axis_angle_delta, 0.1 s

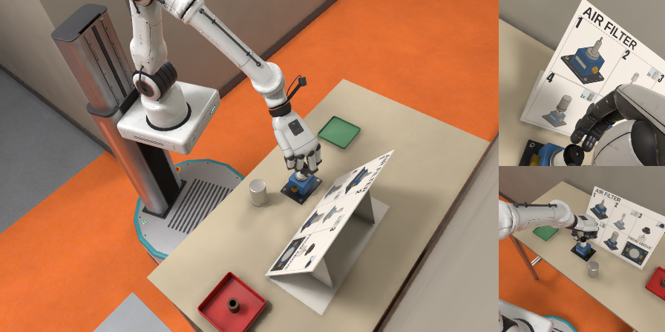R 604 -85 134, -3 -1 -100, 84 -54 -2, 28, tips 21 42 177, 34 91 178, 9 91 177, -14 57 93, -31 55 84. Base. Camera 809 -790 1103, -29 53 -80, 92 38 -9

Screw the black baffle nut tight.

position: 0.1 -0.1 0.0; rotation: 0.11 -0.18 0.98 4.8; gripper: 1.4; thumb: 0.0 0.7 0.0; index: 0.0 -0.5 0.0; middle: 0.0 -0.5 0.0; ring: 0.0 0.0 0.0; little: 0.1 0.0 0.0
base: 0.0 0.0 0.0
